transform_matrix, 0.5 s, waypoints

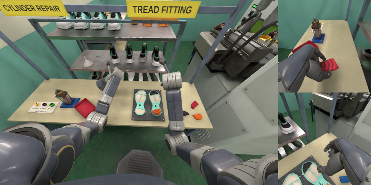R 540 -115 1074, 41 28 -87, 55 -83 -1, 32, tips 15 14 124, 15 80 126, 6 43 74, -10 40 66, -22 39 59. L 589 362 943, 45 27 -85, 51 -86 -1, 22, tips 15 -21 125, 15 -72 126, 7 -44 73, -10 -40 64, -21 -39 58. Base. Camera 110 11 1505, 61 7 -79, 12 -99 0
right matrix: 0.723 0.553 0.415 0.540 0.476 -0.833 0.282 -0.115 0.501 -0.006 -0.865 1.074; gripper: 0.032; thumb: 0.015 0.014 0.124; index: 0.015 0.080 0.126; middle: 0.006 0.043 0.074; ring: -0.010 0.040 0.066; little: -0.022 0.039 0.059
left matrix: 0.737 0.508 0.446 0.589 0.431 -0.861 0.268 0.362 0.520 -0.005 -0.854 0.943; gripper: 0.022; thumb: 0.015 -0.021 0.125; index: 0.015 -0.072 0.126; middle: 0.007 -0.044 0.073; ring: -0.010 -0.040 0.064; little: -0.021 -0.039 0.058
base: 0.000 0.000 0.000

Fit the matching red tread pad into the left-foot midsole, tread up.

right matrix: 0.722 0.554 0.415 0.539 0.477 -0.832 0.282 -0.114 0.502 -0.006 -0.865 1.074; gripper: 0.033; middle: 0.006 0.043 0.073; little: -0.021 0.039 0.059
left matrix: 0.738 0.503 0.450 0.588 0.430 -0.865 0.260 0.362 0.520 0.002 -0.854 0.943; gripper: 0.020; thumb: 0.015 -0.021 0.124; index: 0.015 -0.070 0.125; middle: 0.006 -0.044 0.073
base: -0.019 -0.142 -0.125
